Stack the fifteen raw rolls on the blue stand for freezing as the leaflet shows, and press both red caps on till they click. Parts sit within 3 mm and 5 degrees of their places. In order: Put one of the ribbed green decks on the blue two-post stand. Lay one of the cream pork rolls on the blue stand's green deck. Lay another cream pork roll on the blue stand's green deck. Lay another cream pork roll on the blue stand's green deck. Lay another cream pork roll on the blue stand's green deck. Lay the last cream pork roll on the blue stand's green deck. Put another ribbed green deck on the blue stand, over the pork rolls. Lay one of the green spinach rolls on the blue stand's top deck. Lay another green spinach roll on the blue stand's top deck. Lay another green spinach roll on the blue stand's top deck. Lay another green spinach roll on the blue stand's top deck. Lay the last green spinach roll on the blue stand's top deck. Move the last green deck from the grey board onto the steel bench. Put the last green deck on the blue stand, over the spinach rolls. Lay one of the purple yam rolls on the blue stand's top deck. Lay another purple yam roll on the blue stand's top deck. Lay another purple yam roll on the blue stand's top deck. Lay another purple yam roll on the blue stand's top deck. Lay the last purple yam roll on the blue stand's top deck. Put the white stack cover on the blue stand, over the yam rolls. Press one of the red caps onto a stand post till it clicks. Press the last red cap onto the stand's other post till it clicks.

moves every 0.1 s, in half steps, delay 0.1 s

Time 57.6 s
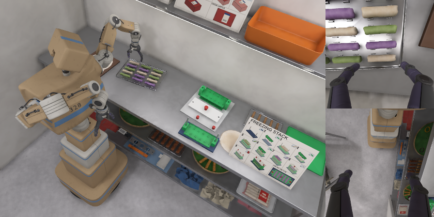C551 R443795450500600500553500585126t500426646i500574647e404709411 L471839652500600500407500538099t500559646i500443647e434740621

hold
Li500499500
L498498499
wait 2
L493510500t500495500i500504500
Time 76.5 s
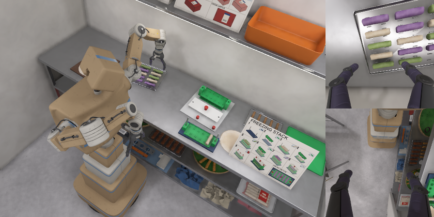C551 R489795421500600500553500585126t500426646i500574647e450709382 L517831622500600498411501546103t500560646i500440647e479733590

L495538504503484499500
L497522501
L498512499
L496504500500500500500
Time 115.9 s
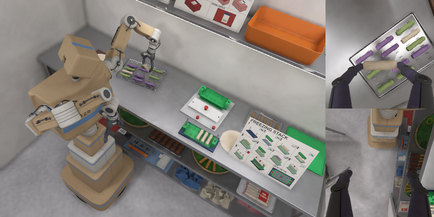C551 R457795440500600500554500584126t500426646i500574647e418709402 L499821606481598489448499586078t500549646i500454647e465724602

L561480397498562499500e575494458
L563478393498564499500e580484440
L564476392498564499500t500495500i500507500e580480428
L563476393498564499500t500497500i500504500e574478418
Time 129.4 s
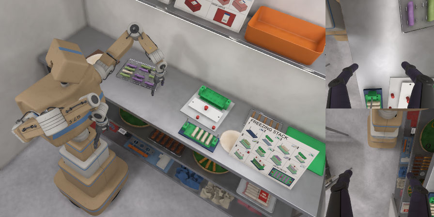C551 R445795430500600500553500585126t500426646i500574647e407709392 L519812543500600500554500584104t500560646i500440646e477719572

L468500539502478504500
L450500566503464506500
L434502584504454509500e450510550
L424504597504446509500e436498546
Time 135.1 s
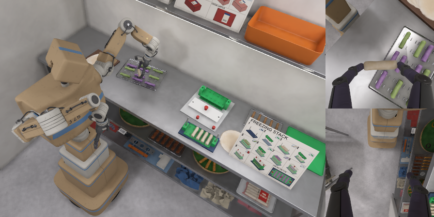C551 R446795430500600500553500585126t500426646i500574647e407709392 L487817585466594496486499599077t500549646i500456647e461722586

L574478393498562499500t500496500i500503500e582484420
L572480394498560499500t500497500i500502500e575482407
L564482403498554499500t500498500i500501500
L556482412497548498500t500499500
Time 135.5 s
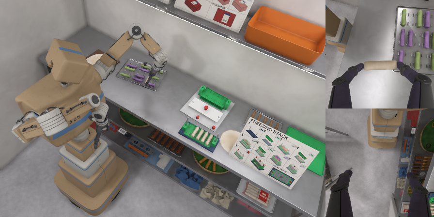C551 R446795430500600500553500585126t500426646i500574647e407709392 L503814563467594512530499595077t500548646i500455647e478718570

L542486436496536500500i500501500
L526490460498524499500e524506463
L512494479498512499500t500498500i500503500
Lt500497500i500505500
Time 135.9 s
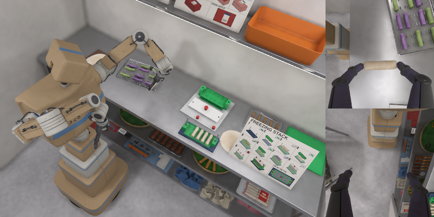C551 R446795430500600500553500585126t500426646i500574647e407709392 L511812551471594519552500585078t500548646i500454647e485716555

L497496501t500496500i500506500
Lt500495500i500507500
Lt500496500i500506500
Li500505500
L497496501t500498500i500503500
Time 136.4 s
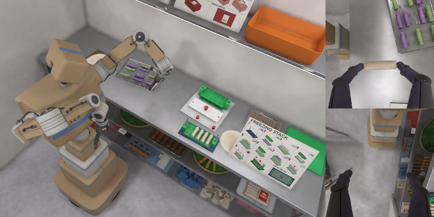C551 R446795430500600500553500585126t500426646i500574647e407709392 L511812551471594518552500585076t500548646i500455647e486717555

L496496502
Li500502500
Lt500499500
hold
hold
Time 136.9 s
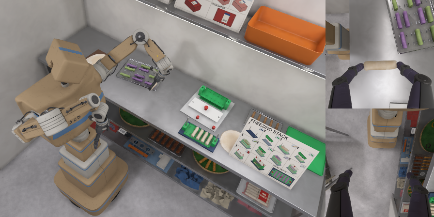C551 R446795430500600500553500585126t500426646i500574647e407709392 L511812551471594518552500585077t500548646i500455647e486717555

Lt500498500i500503500 B501500500
Lt500497500 B504499500
Li500504500 B509498500
B515497500
B520496500
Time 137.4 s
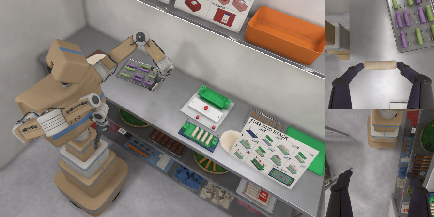C551 R447795429500600500552500585126t500426646i500574647e408709391 L512811550471594518552500585077t500548646i500455647e487717554

B525495500
Li500503500 B530494500
B534493500
Lt500498500 B537492499
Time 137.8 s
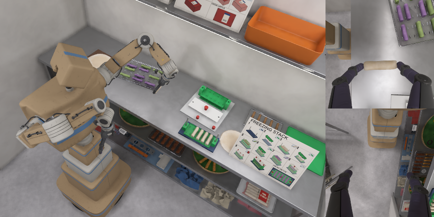C551 R454795422500600500553500585126t500426646i500574647e416709384 L520812543471594518552500585077t500548646i500455647e495717547

B541491499
B544490500
B544491500
B547490499
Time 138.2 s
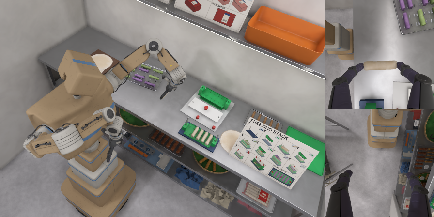C551 R467795410500600500553500585126t500426646i500574647e428709372 L533812531471594518552500585077t500548646i500455647e507717535

B547490499
B547490500
B548490500
B546490500
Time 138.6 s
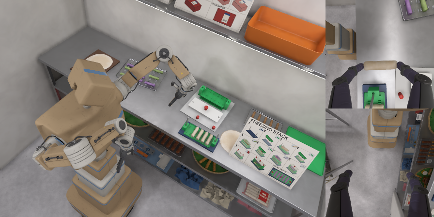C551 R481795396500600500553500585126t500426646i500574647e443709357 L548812517471594518553500585077t500548646i500455647e522716521

B546490500
B543491499
B540492499
B537492500
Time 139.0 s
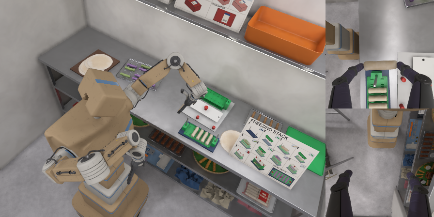C551 R496795382500600500553500585126t500426646i500574647e457709344 L562812503471594518553500585077t500548646i500455647e536716507

B533493500
B530494500
B525495500
B520496500
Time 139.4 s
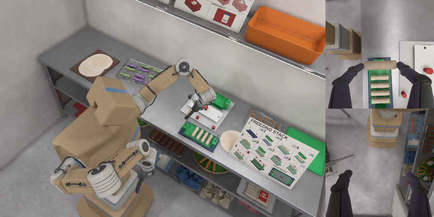C551 R506795372500600500553500585126t500426646i500574647e467709334 L572812492471594518553500585077t500548646i500455647e547716497

B515497500
B509498500
B504499500
hold
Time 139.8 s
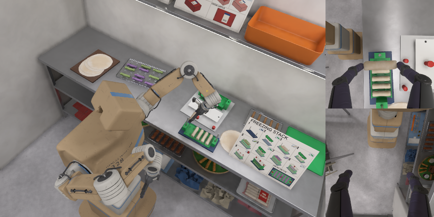C551 R511795367500600500553500585126t500426646i500574647e472708329 L578812488471594518553500585077t500548646i500455647e552716492

hold
hold
L507510492
L513528489
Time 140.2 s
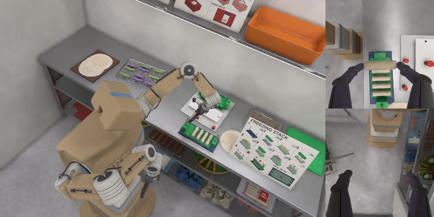C551 R511795367500600500553500585126t500426646i500574647e473709329 L578812488471594518553500585077t500548646i500455647e552716492

L508558493
L502584497
L498588499
L497578501
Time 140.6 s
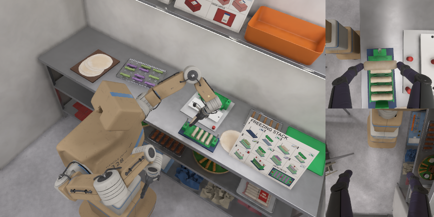C551 R512795367500600500553500585126t500426646i500574647e473709329 L580824486470594519553500585077t500548646i500455647e558724490

L496556500
L497538498
L497520498
L497510501
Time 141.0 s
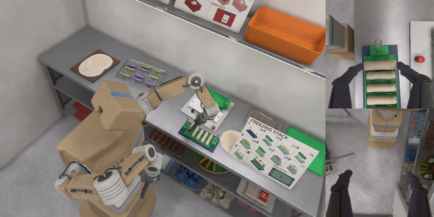C551 R511795367500600500553500585126t500426646i500574647e473709329 L580838486470594519553500585077t500548646i500455647e562732489

L497504501
L498500499
L497498498
hold
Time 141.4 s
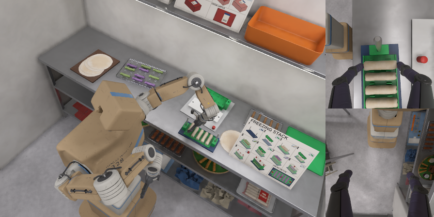C551 R511795367500600500553500585126t500426646i500574647e473709329 L580840486471594518553500585077t500548646i500455647e563734489

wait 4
L498496499
hold
hold
hold
L496512500
L494526499
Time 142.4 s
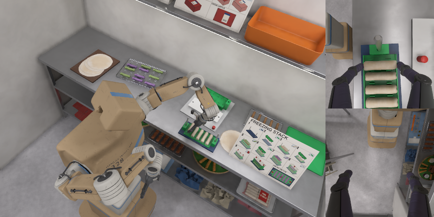C551 R511795367500600500553500585126t500426646i500574647e473709329 L580840486471594518553500585077t500548646i500455647e563734489

L494528499
L497520498
L497510501499498497500
hold
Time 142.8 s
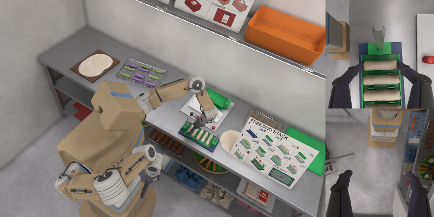C551 R511795367500600500553500585126t500426646i500574647e473709329 L580846486470594518553500585077t500548646i500455647e565737488

hold
hold
L498498499t500499500i500502500
Li500501500
L497496498t500501500i500499500
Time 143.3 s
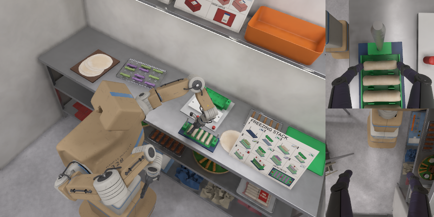C551 R511795367500600500553500585126t500426646i500574647e473709329 L580846486471594517552501585077t500548646i500454646e564738489

Lt500503500i500497500
L496494500t500505500i500494500
L497490501t500516500i500481500
L497472501
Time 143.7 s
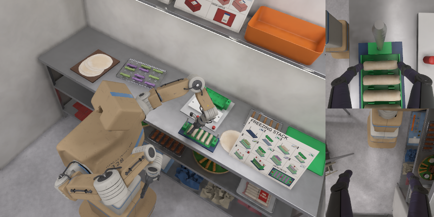C551 R511795367500600500553500585126t500426646i500574647e473709329 L580846486471594518552500585083t500551646i500452646e564737489

L496446500499500497500t500510500i500488500
L496412500492500486500i500497500
L495388501483500474500
L492386502481502468500t500499500
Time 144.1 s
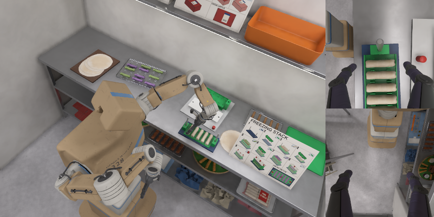C551 R512795367499600500553500585126t500426646i500574647e473709329 L580835486475596515552500585113t500565646i500436647e559730495

L492396502481502468500
L493422500485500478500
L496448500492500486500
L498472499497500494500
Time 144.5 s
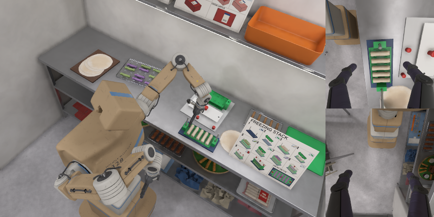C551 R511795367500600500553500585126t500426646i500574647e473709329 L579815486497600502553500585112t500564646i500436647e541722514

hold
hold
hold
B502503500
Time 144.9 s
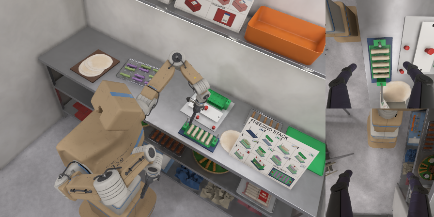C551 R512795367500600500553500585126t500426646i500574647e473709329 L580812486500600500553500585112t500564646i500436647e538721515

B508513500
B516526500
B522537501
B527545501
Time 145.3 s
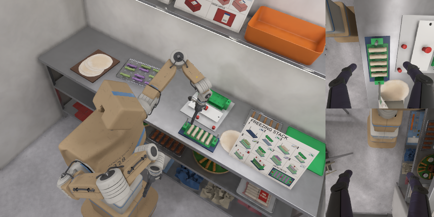C551 R516795369500600500553500585126t500426646i500574647e479709332 L584811488500600501553499585112t500564646i500436647e544721518

B529549501
B528548501
B524542501
B518531501
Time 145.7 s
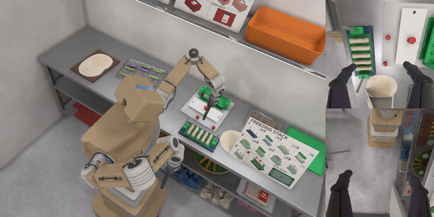C551 R538795381499600500553501585126t500426646i500574647e499709343 L606812500499600500552500585112t500564646i500436647e564721529

B511518500
hold
hold
hold
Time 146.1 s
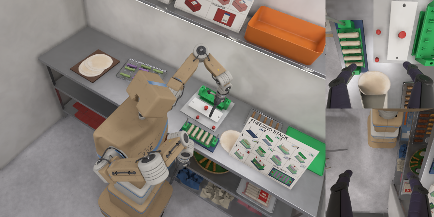C551 R547795385500600500553500585126t500426646i500574647e507708346 L614812505500600500552500585112t500564646i500436647e572721534

hold
hold
hold
hold
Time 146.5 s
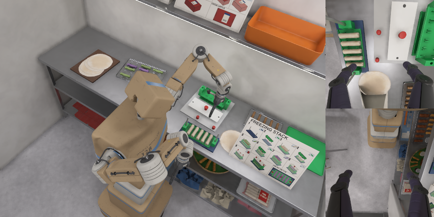C551 R546795385500600500553500585126t500426646i500574647e508709347 L614812505500600500552500585112t500564646i500436647e572721534

hold
L501496519
L510498543500502500500
L517498570
